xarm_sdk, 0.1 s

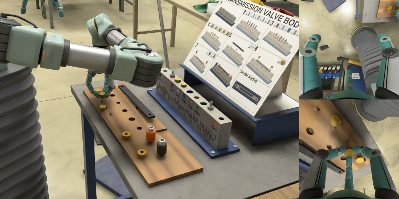R 417 -191 43, 0 0 -100, 13 99 0, 22, tips 0 -18 146, 16 10 146, -17 10 146. L 439 110 281, 0 0 -100, 0 -100 0, 142, tips 0 82 147, 71 -41 147, -71 -41 147. Base. Camera -411 -1007 644, 71 52 -48, 61 -79 4
right.set_servo_cartesian([416.7, -191.0, 42.6, -179.9, -0.1, 172.5])
right.set_gripper_position(129)
right.move_thumb(0.0, -18.2, 145.6)
right.move_index(16.5, 9.5, 145.7)
right.move_middle(-16.7, 9.6, 145.8)
left.set_servo_cartesian([439.0, 110.1, 280.6, -179.9, 0.1, 0.1])
left.set_gripper_position(850)
left.move_thumb(0.0, 82.0, 146.6)
left.move_index(71.1, -41.1, 146.5)
left.move_middle(-71.1, -41.1, 146.5)
base.move(0.0, 0.0, 0.0)

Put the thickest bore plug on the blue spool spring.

right.set_servo_cartesian([425.5, -226.6, 72.6, -179.9, -0.2, 166.9])
right.set_gripper_position(43)
right.move_thumb(0.0, -8.8, 141.1)
right.move_index(3.8, 2.1, 139.1)
right.move_middle(-3.8, 2.0, 139.2)
left.set_servo_cartesian([439.0, 110.2, 280.6, -179.9, 0.2, 0.1])
